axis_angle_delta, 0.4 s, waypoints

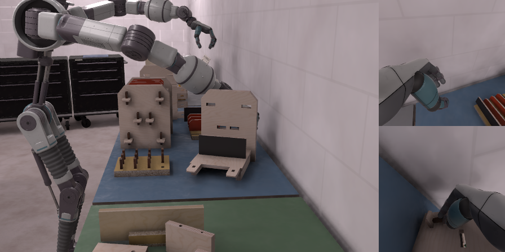R 903 -469 89, -14 -68 -72, 91 -37 18, 0, tips 6 55 149, 26 62 154, 8 56 82. L 812 355 416, -1 -47 -88, -100 2 -1, 42, tips 21 -27 153, 34 -89 154, 9 -89 154. Base. Camera 557 -2006 565, 6 96 -26, 100 -7 -1

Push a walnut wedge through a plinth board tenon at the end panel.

right position: -0.1 -0.9 1.9; rotation: 0.87 0.39 -0.31 2.2; gripper: 0.6; thumb: 1.6 -1.5 0.4; index: -0.2 1.4 0.1; middle: 0.0 -0.1 0.9
left position: -0.1 0.1 0.0; rotation: -0.76 -0.57 0.33 0.1; gripper: 4.2; thumb: 0.0 0.0 0.0; index: 0.0 0.0 0.0; middle: 0.0 0.0 0.1
base: 0.0 0.0 0.1
